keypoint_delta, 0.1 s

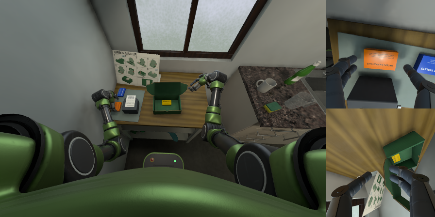R 227 694 565, -62 78 8, -33 -16 -93, 39, tips 0 -28 146, 12 28 146, -12 28 146. L -401 804 464, -1 100 0, 1 0 100, 105, tips 0 61 145, 12 -60 147, -12 -61 147. Base. Camera 864, 0 88 47, 100 0 0

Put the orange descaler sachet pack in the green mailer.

R500500500501501504499499496t500500500i500500500m500500500 L500527499500500493499500509t500495500i500505500m500504500 B500500500
